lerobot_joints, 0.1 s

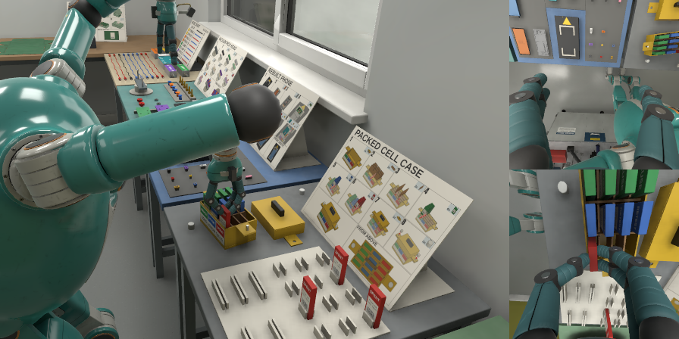R joints 124 47 -102 113 100 -65 78, 415 -46 104, 2 0 -100, 99 17 2, 6, tips 0 -13 145, 12 10 146, -12 10 146. L joints 141 98 -83 104 -58 115 -48, 371 356 404, 0 -1 -100, 0 -100 1, 126, tips 0 75 145, 12 -74 147, -12 -74 147. Torso joints 433. Base. Camera 114 -907 696, 35 81 -46, 92 -38 5
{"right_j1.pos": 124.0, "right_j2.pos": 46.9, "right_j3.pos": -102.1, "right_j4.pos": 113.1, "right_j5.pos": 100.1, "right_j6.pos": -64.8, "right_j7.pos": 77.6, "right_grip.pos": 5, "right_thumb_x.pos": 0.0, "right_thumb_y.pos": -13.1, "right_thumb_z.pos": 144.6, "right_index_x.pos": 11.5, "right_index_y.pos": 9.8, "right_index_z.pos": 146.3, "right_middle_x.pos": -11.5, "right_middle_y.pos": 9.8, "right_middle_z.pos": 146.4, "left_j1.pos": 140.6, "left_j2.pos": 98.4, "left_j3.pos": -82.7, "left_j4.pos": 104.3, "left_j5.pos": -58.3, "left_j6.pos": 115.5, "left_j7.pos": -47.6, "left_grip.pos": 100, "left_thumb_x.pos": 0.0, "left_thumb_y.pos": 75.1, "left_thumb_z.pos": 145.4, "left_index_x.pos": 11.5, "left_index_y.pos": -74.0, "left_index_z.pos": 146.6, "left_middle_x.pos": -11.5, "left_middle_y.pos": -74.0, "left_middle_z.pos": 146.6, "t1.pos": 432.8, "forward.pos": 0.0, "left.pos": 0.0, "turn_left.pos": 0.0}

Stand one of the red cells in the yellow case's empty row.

{"right_j1.pos": 122.7, "right_j2.pos": 46.2, "right_j3.pos": -102.7, "right_j4.pos": 113.0, "right_j5.pos": 98.3, "right_j6.pos": -63.7, "right_j7.pos": 78.3, "right_grip.pos": 0, "right_thumb_x.pos": 0.0, "right_thumb_y.pos": 10.5, "right_thumb_z.pos": 132.9, "right_index_x.pos": 11.5, "right_index_y.pos": -9.1, "right_index_z.pos": 137.3, "right_middle_x.pos": -11.5, "right_middle_y.pos": -9.1, "right_middle_z.pos": 137.5, "left_j1.pos": 140.6, "left_j2.pos": 98.4, "left_j3.pos": -82.6, "left_j4.pos": 104.3, "left_j5.pos": -58.3, "left_j6.pos": 115.5, "left_j7.pos": -47.6, "left_grip.pos": 100, "left_thumb_x.pos": 0.0, "left_thumb_y.pos": 75.1, "left_thumb_z.pos": 145.4, "left_index_x.pos": 11.5, "left_index_y.pos": -74.0, "left_index_z.pos": 146.6, "left_middle_x.pos": -11.5, "left_middle_y.pos": -74.0, "left_middle_z.pos": 146.6, "t1.pos": 432.9, "forward.pos": 0.0, "left.pos": 0.1, "turn_left.pos": 0.0}
